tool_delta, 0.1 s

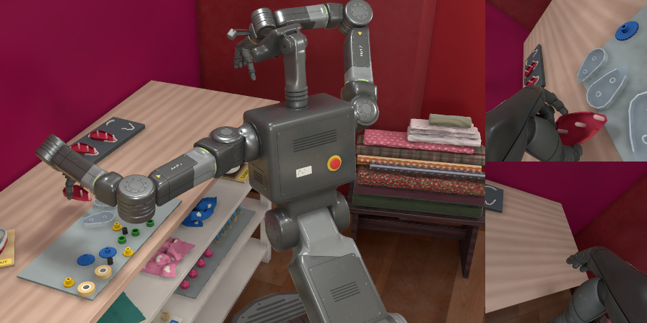R -4 842 2030, 0 100 0, -44 0 90, 96, tips 15 -12 123, 21 106 124, 4 106 125, -13 107 122, -28 104 102. L -513 1045 1616, -19 98 7, -33 0 -94, 33, tips 15 -14 124, 15 -79 125, 6 -44 66, -10 -42 59, -22 -41 53. Base. Camera 1941, -1 51 86, 100 1 0

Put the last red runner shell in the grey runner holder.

R500500500500500500500 L484443503500500499485t500495500i500505500m500500500r500500500l501501501 B500500500
